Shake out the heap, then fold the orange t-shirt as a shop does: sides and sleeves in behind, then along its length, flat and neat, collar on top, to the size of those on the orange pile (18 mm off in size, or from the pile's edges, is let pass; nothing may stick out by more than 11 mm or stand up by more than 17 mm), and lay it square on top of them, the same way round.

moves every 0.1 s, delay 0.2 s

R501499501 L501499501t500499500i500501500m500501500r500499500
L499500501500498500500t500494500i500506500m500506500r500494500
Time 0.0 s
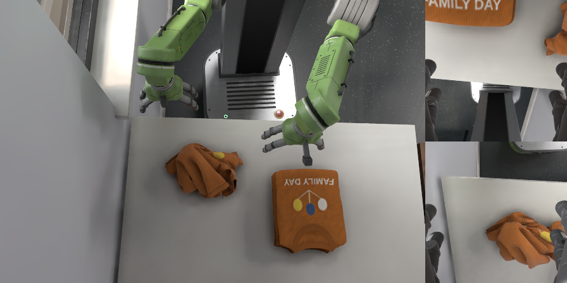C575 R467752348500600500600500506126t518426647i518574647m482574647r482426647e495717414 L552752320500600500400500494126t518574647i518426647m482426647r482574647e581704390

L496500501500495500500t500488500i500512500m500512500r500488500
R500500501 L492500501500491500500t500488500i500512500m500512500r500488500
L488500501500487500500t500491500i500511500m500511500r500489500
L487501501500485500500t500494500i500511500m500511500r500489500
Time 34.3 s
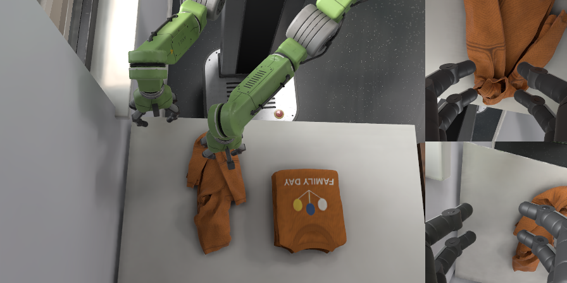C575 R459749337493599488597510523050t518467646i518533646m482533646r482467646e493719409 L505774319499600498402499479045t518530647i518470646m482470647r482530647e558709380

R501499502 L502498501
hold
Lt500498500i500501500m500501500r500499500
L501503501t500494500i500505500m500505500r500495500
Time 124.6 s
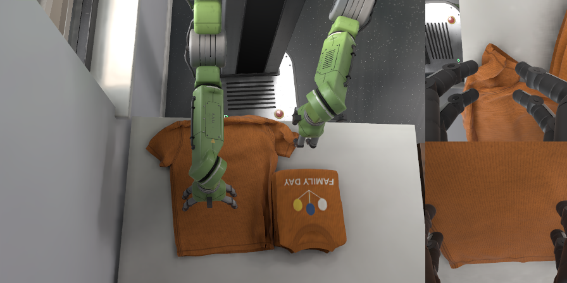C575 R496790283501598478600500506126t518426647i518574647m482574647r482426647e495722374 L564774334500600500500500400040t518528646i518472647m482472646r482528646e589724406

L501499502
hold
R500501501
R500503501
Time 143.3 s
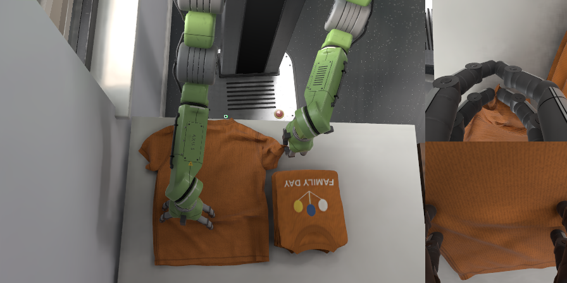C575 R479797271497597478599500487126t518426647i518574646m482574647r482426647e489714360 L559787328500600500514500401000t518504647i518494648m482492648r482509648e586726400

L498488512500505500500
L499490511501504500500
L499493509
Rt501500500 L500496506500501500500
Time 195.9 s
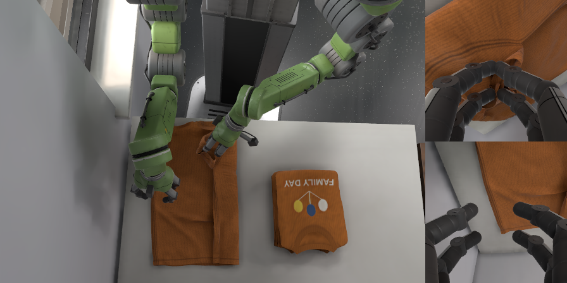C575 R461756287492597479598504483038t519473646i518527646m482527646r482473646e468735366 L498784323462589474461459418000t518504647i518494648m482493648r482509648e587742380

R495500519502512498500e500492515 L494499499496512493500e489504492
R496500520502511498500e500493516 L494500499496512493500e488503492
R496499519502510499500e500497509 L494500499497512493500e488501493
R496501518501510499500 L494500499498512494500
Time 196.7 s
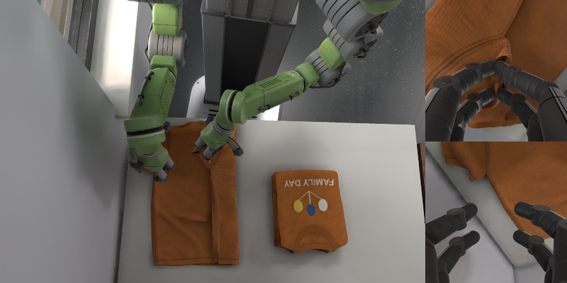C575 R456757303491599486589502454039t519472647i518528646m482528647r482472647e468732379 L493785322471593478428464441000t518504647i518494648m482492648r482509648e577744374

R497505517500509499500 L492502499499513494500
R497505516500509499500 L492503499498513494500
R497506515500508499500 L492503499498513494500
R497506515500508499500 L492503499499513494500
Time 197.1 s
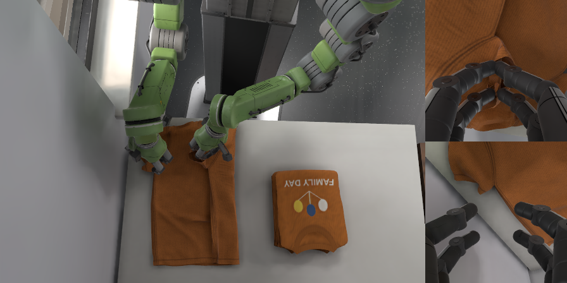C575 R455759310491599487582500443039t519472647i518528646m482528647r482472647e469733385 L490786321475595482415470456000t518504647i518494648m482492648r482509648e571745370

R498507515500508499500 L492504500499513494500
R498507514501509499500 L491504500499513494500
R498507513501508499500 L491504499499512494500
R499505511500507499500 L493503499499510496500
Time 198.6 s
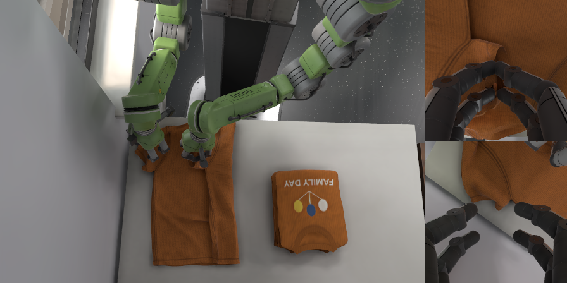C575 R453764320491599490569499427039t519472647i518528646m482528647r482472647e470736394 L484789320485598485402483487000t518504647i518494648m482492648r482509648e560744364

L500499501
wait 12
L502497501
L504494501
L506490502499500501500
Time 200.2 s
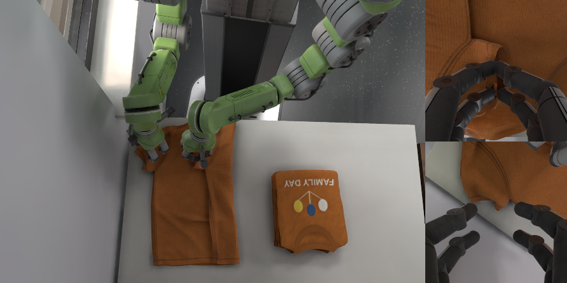C575 R453764319491599490569499428039t519472647i518528646m482528647r482472647e470736394 L484789320485598485402483487000t518504647i518494648m482492648r482509648e560744364

L508488502
L510488502499500501500
L510489502499500501500
L511491502
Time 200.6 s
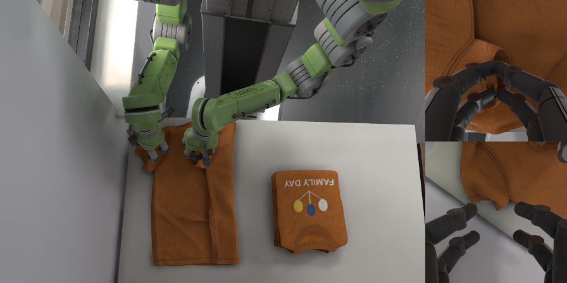C575 R453764319491599490569499428039t519472647i518528646m482528647r482472647e470736394 L486786321484597485403482487000t518504647i518494648m482492648r482509648e562744365

L512492502
L514493501
L516494501
L517495501
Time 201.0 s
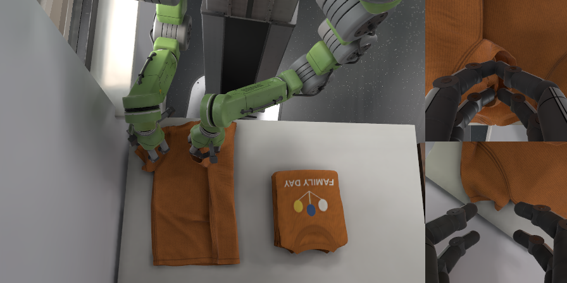C575 R453764319491599490569499428039t519472647i518528646m482528647r482472647e470736394 L490782321483597484403481487000t518504647i518494648m482492648r482509648e566744367

L516495501
L514496501
L510498501
L504502501
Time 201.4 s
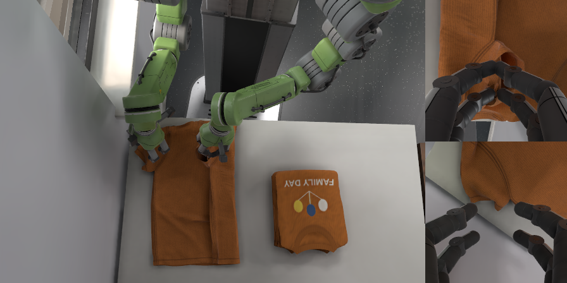C575 R453764319491599490569499428039t519472647i518528646m482528647r482472647e470736394 L497780322483597484403481487000t518504647i518494648m482492648r482509648e570743370

L500505501
L497510500
L495513500
L494513500
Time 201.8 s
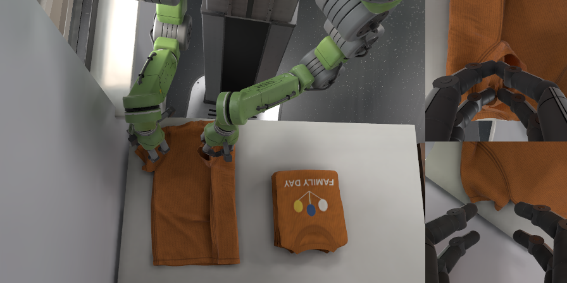C575 R453764319491599490569499428039t519472647i518528646m482528647r482472647e470736394 L499780322483597484403481487000t518504647i518494648m482492648r482509648e572743371

L494511501
hold
hold
hold
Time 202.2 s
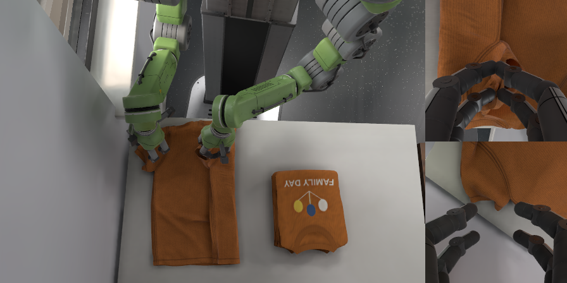C575 R453764319491599490569499428039t519472647i518528646m482528647r482472647e470736394 L497785322483597484403481487000t518504647i518494648m482492648r482509648e571744370

L500500500
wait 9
L499501501500501500500
L497502501
L495504501500502499500
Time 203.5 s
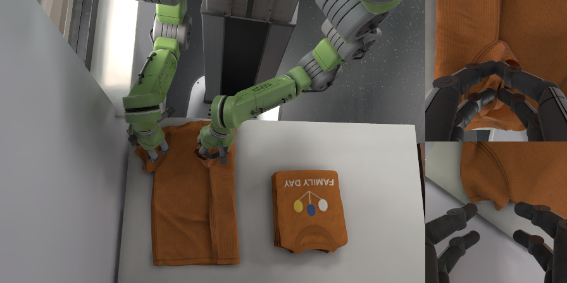C575 R453764319491599490569499428039t519472647i518528646m482528647r482472647e470736394 L496786322483597484403481487000t518504647i518494648m482492648r482509648e571744370

L493505501501503498500
L492505501501503498500
L491505501501503498500
L492506501501503498500
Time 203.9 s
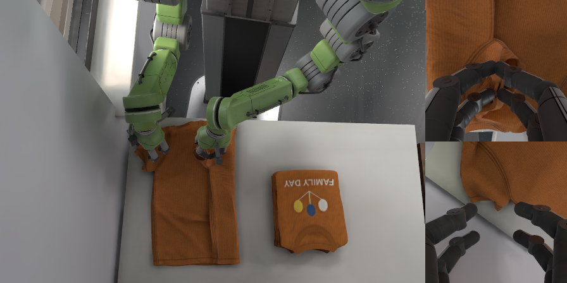C575 R453764319491599490569499428039t519472647i518528646m482528647r482472647e470736394 L493788322484598485402483491000t518504647i518494648m482492648r482509648e568744369

L492505501501503498500
L493504501501503499500
L495503501
hold
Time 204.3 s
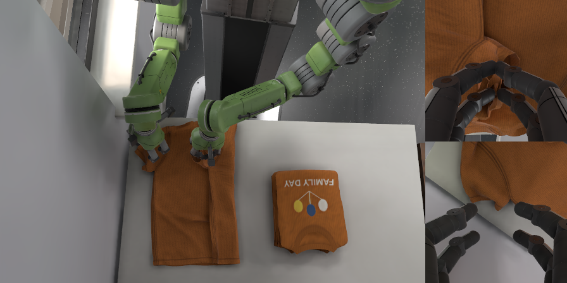C575 R453764319491599490569499428039t519472647i518528646m482528647r482472647e470736394 L491790322487598487401486494000t518504647i518494648m482492648r482509648e565744367

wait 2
Lt500479487i500532479m500535478r500465478
Lt500493494i500515490m500517489r500482489
Lt500510499i500494498m500495497r500504497
Lt500514500i500485499m500487498r500512498
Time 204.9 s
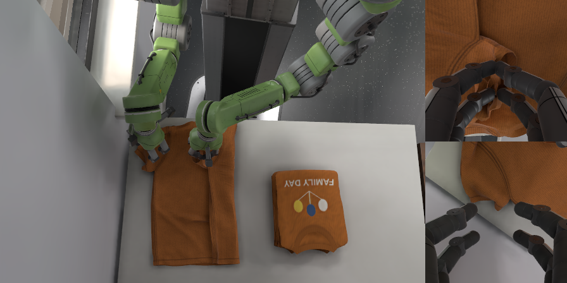C575 R453764319491599490569499428039t519472647i518528646m482528647r482472647e470736394 L490791322486598488401486495000t518504647i518494648m482492648r482509648e564744366

Lt500514501m500486499r500514499
Lm500488500
Lm500495501r500505501
Lm500499500r500500501
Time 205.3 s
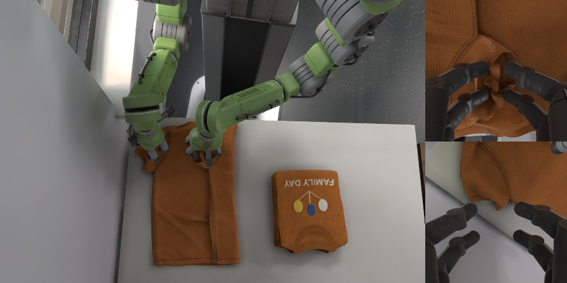C575 R453764319491599490569499428039t519472647i518528646m482528647r482472647e470736394 L490791322486598488401486495019t518518646i518482646m482481646r482519646e564744366

hold
Lm500501500
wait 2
L500493500t500506500i500494500m500495500r500505500
L500486500t500512500i500489500m500489500r500511500
L500479501t500516500i500484500m500484500r500516500
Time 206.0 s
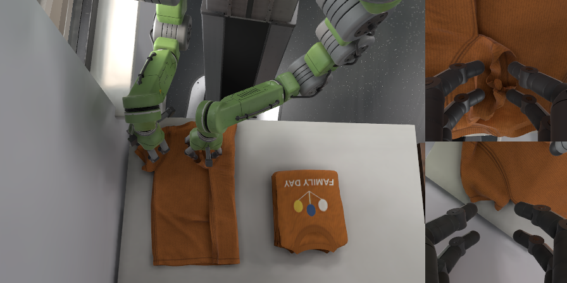C575 R453764319491599490569499428039t519472647i518528646m482528647r482472647e470736394 L490791322486598488401486495025t518520647i518479646m482479646r482521647e564744366

L501476501t500518500i500482500m500482500r500519500
L501477500501495500500t500518500i500481500m500481500r500519499
L502482499502490500500t500518500i500481500m500481500r500520499
L505486498502486500500t500518500i500481500m500481500r500519500
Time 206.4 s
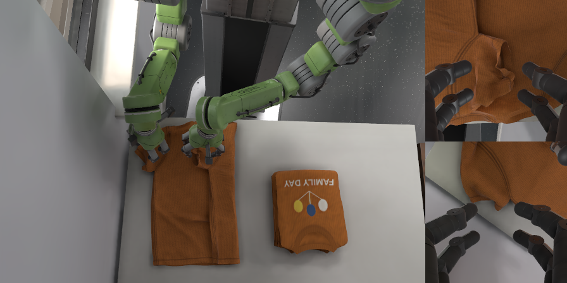C575 R453764319491599490569499428039t519472647i518528646m482528647r482472647e470736394 L490782322486598488401485495060t518539647i518463647m482462647r482537647e563743366

L508488496502484501500t500516500i500483500m500483500r500517500
L510489494503483501500
L512490493503483501500
L513491493503483501500
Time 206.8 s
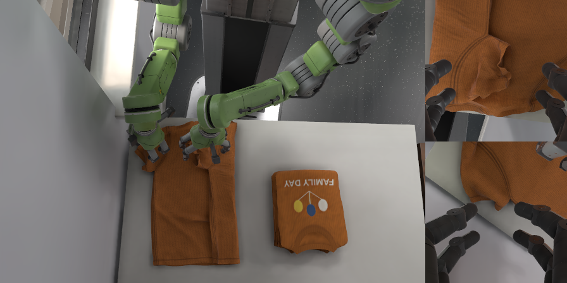C575 R453764319491599490569499428039t519472647i518528646m482528647r482472647e470736394 L492776321488598488405485474103t518560647i518441647m482441647r482559647e562742365

L514492493502483501500
L514494492502483500500
L513495492503483500500
L512496493503483501500
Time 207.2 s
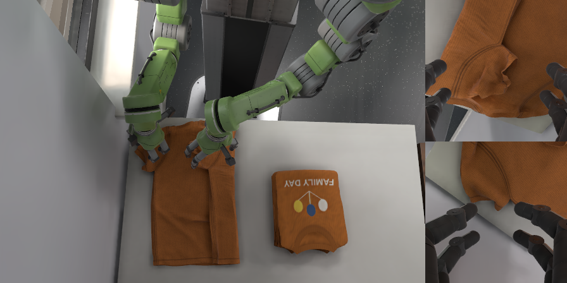C575 R453764319491599490569499428039t519472647i518528646m482528647r482472647e470736394 L497773318489599489414485451110t518563647i518437647m482437647r482562647e562742365

L510498494503483501500
L508499494502483499500
L507500494502484498500
L506499494502484499500
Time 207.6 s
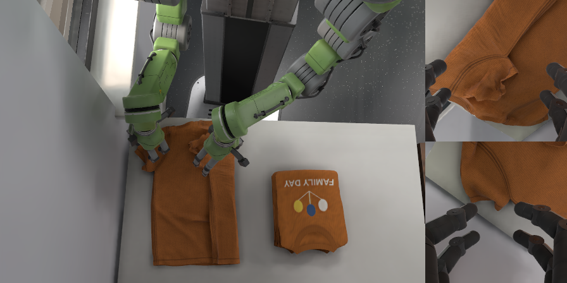C575 R453764319491599490569499428039t519472647i518528646m482528647r482472647e470736394 L502772315490599491429487431110t518563647i518437647m482437647r482562647e563741365

L506499495503483499500
L506500495503483499500e498495497
L506500495503483498500
L506500495502484498500
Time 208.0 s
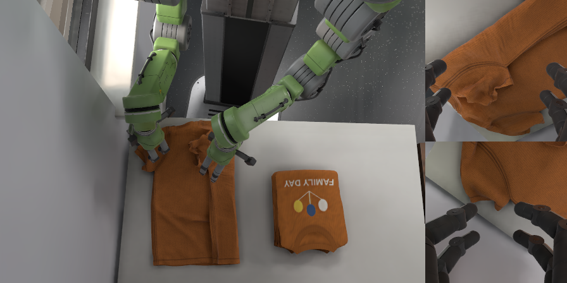C575 R453764319491599490569499428039t519472647i518528646m482528647r482472647e470736394 L504771312494600493447491415110t518563647i518437647m482437647r482562647e561741363

L505500496502484499500
R500499501 L504499495502483499500
L504499495503483499500
L504500496503483499500
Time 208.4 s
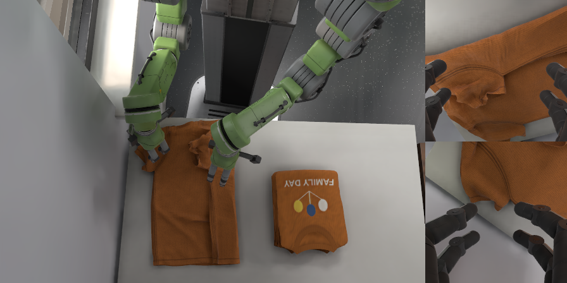C575 R453764319491599490569499428039t519472647i518528646m482528647r482472647e470736394 L507772310497600495469495405110t518563647i518437647m482437647r482562647e560739362

L504500496502484499500
L503499496502487499500
L502499498502490499500
hold
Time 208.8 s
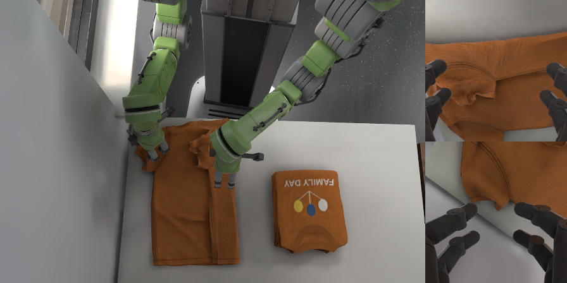C575 R453764320491599490569499428039t519472647i518528646m482528647r482472647e470736394 L508771308500600499492499400110t518563647i518437647m482437647r482562647e559738360

hold
hold
R503503497501500499500t500495500i500505501m500505500r500495500 L499501501t500505500i500495500m500495500r500506500
R507508492502499498500e498499493 L498503501
R511513487502498498500e497499490 L497506502e500502501
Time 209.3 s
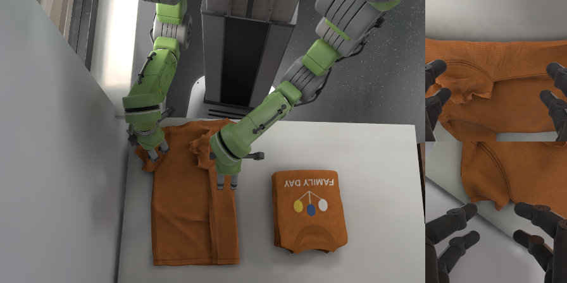C575 R453764320491599490569499428039t519472647i518528646m482528647r482472647e470736394 L508771308500600500498500400110t518563647i518437647m482437647r482562647e558737359

R513517484503497497500t500498500i500502500e497500487 L496509503499499500500r500501500e501503502
R513520484503497497500 L495511504e501502502
R512521486503497496500 L495512503
R510521489503497496500 L496513503
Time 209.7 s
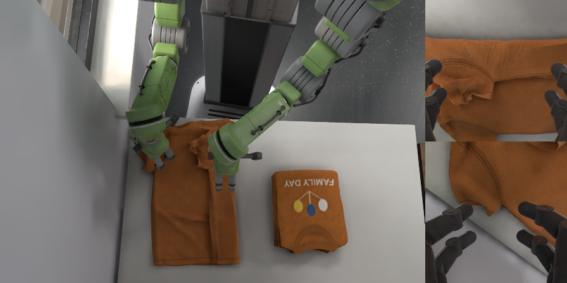C575 R457769315494600493571500429049t519468647i518532647m482533647r482467647e469735390 L507774308501600500499500400120t518568647i518432647m482432647r482568647e558737359

R509522491503497497500 L496514503
R507523493502498498500 L497515503
R506524495501498498500 L497516502
R504525497 L497517502
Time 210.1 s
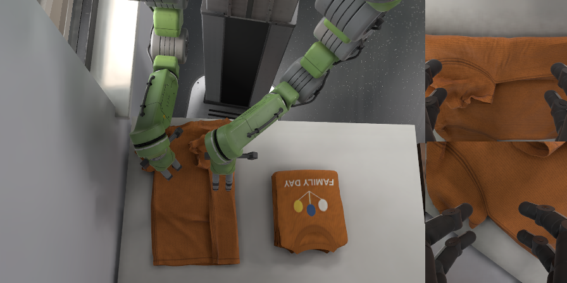C575 R461778310499600499574500432049t519467647i518533647m482533647r482467647e468738384 L505780309501600500499500400120t518568647i518432647m482432647r482568647e558739360

R504525498 L497518502
R503521499 L498516501
R502516500 L499512501
R501508500 L500506501
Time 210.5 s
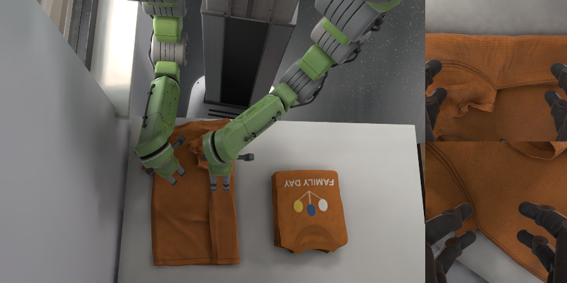C575 R463789308500600500575500434050t519467647i518533647m482533647r482467647e468741383 L503787310501600500499500400120t518568647i518432647m482432647r482568647e558741360

hold
hold
hold
hold
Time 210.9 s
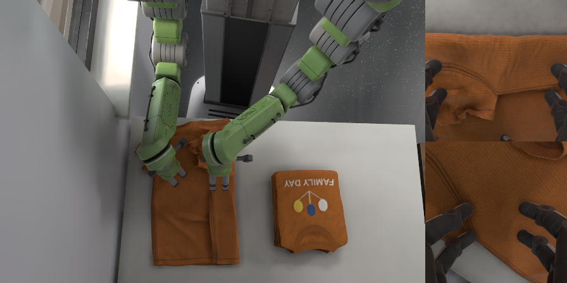C575 R464793307500600500575499434050t519467647i518533647m482533647r482467647e468742384 L503790310500600500499500400120t518568647i518432647m482432647r482568647e559742361

R500500501
R500501501
R500503501
R501504501
R501504501
R500503501
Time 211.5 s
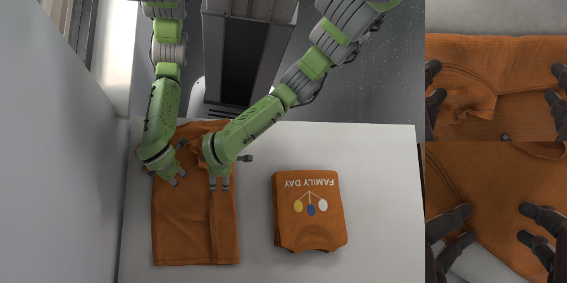C575 R463794307500600500575499434050t519467647i518533647m482533647r482467647e468742384 L503790310500600500499500400120t518568647i518432647m482432647r482568647e559742361

R500503501
R500503501
R501504501
R501504501
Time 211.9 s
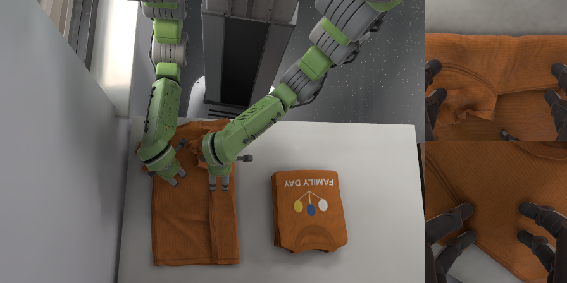C575 R463796307500600500575500434050t519467647i518533647m482533647r482467647e468742384 L503790310500600500499500400120t518568647i518432647m482432647r482568647e559742361

R501504501
R500503501
R500499501
hold
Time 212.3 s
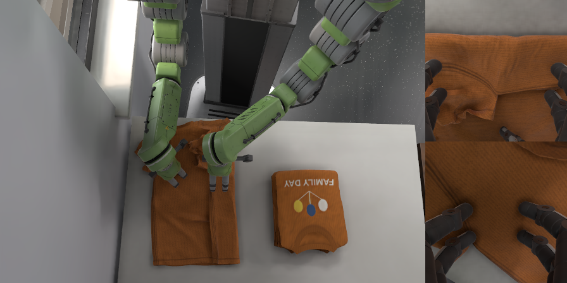C575 R464797307500600499575499434049t519467647i518533647m482533647r482467647e468743384 L503790310500600500499500400120t518568647i518432647m482432647r482568647e559742361

hold
hold
hold
hold
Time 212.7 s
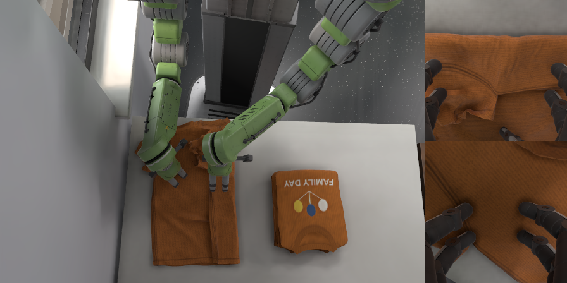C575 R463797307500600500575499434050t519467647i518533647m482533646r482467647e468743384 L503790310500600500499500400120t518568647i518432647m482432647r482568647e559742361

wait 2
L500501501
L500503501
L501504501
L501504501
L501504501
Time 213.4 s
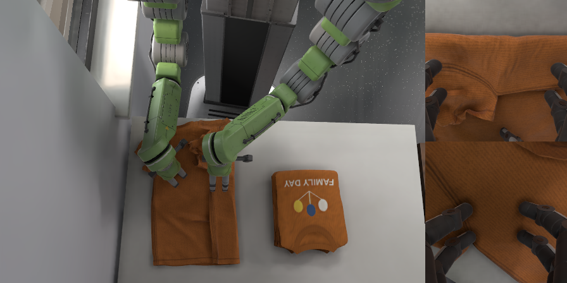C575 R463797307500600500575499434050t519467647i518533647m482533647r482467647e468743384 L503791310500600500499500400120t518568647i518432647m482432647r482568647e559742361

L500504501
L500504501
L500504501
L500504500
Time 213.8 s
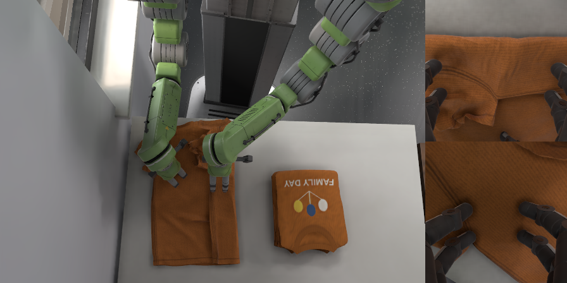C575 R463797307500600499575499434050t519467647i518533647m482533647r482467647e468743384 L503793310500600500499500400120t518568647i518432647m482432647r482568647e559743361

L501503500
L501503501
L501504501
L500504501
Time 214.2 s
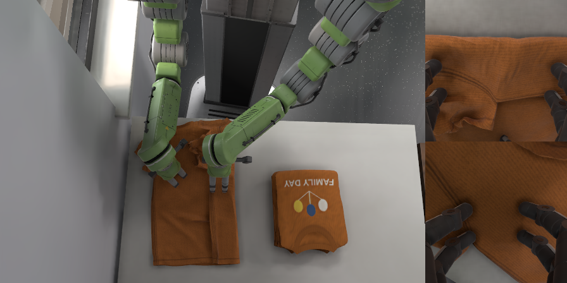C575 R463797307500600499575499434050t519467647i518533647m482533647r482467647e468743384 L503795309500600500499500400120t518568647i518432647m482432647r482568647e559743361

L500504501
L500504501
L501504501
L501504501
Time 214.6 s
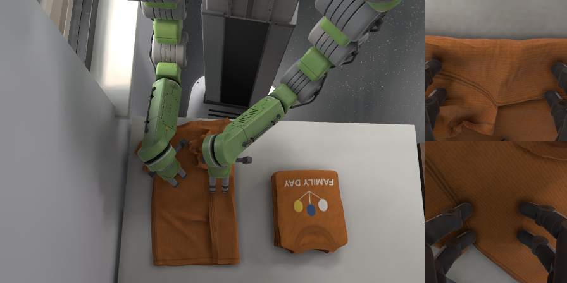C575 R463797307500600499575499434050t519467647i518533647m482533647r482467647e468743384 L503797310500600500499500400120t518568647i518432647m482432647r482568647e559743361

L501504501
L500499501
L501499501
hold
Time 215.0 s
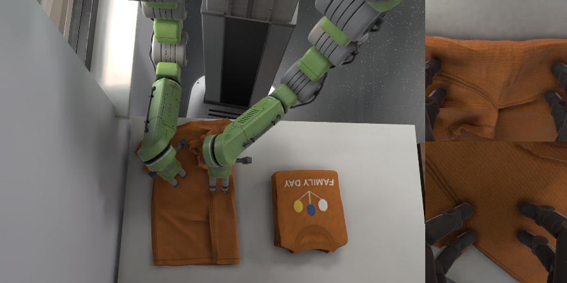C575 R463797308500600499575499434050t519467647i518533647m482533647r482467647e468743384 L503797310500600500499500400120t518568647i518432647m482432647r482568647e559743361

hold
hold
hold
hold
Lt501500500
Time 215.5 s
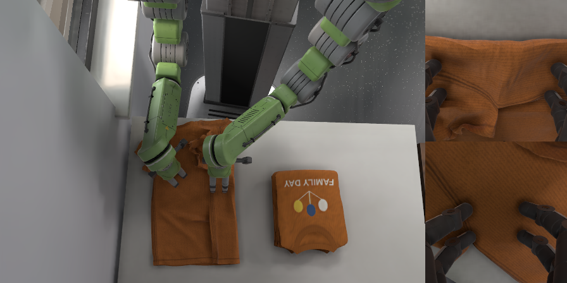C575 R463797307500600499575499434050t519467647i518533647m482533647r482467647e468743384 L503797310500600500499500400120t518568647i518432647m482432647r482568647e560743361

L503499501t501500500
L505499501t501500499
L507500500t500499499m500500499
L507500500
L507500500
L507499501t500500501
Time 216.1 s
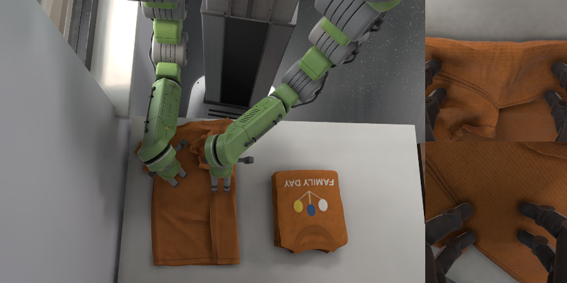C575 R463797307500600499575499434050t519467647i518533647m482533647r482467647e468743384 L505797310500600500499500400120t519568646i518432647m482432647r482568647e560743362

L507499501m500500501
L507500500
L506500500
L506500500i500500499
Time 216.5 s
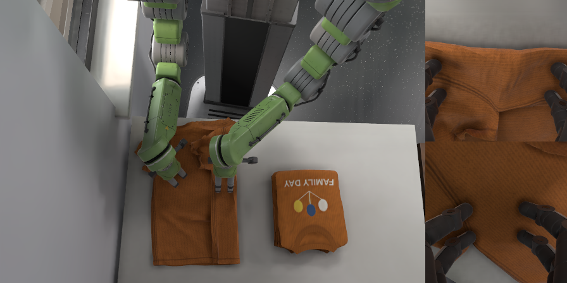C575 R463797307500600500575499434050t519467647i518533647m482533647r482467647e468743384 L507797310500600500499500400120t519568647i518432647m482432646r482568647e562743363

hold
L502500501
hold
Rr500501500 Li500500501
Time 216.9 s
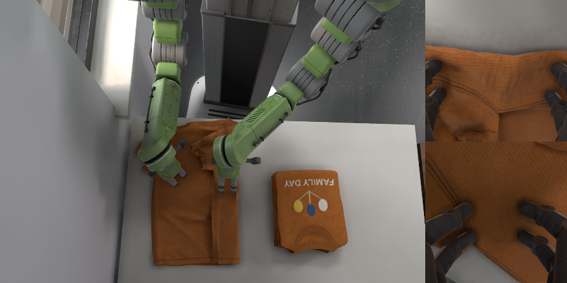C575 R463797307500600499575499434050t519467647i518533647m482533647r482467647e468743384 L509797309500600500499500400119t519568647i518432646m482432647r482568647e563743364

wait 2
R500501501
R501501501 L501501501
R503500501 L503501501
R505500500 L506501501
R507500500500499500500 L507500501500499500500
R507500500r500499500 L507500501m500501500
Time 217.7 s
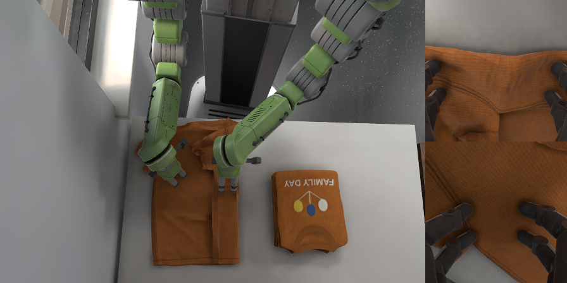C575 R464797308500600499575499434050t519467647i518533647m482533646r482467647e468743384 L510797310500600500499500400120t519568647i518432647m482432647r482568647e563743364

R507500501 L508500502
R507500501 L508500502
R507500501500499500500 L507500502500499500500t499500499m500500499
R507500500 L507500501
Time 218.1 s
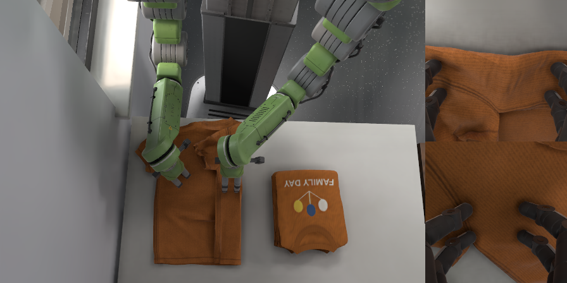C575 R466797307500600499575500434050t519467647i518533647m482533646r482467647e468743384 L512797310500600500500500400120t519568647i518432647m482432647r482568647e565743366

R507500500 L507500501i500500499
R507500500r500501500 L507500501
R506500501500499500500 L507501501500499500500t501500501m500500501
R506500501 L507500502
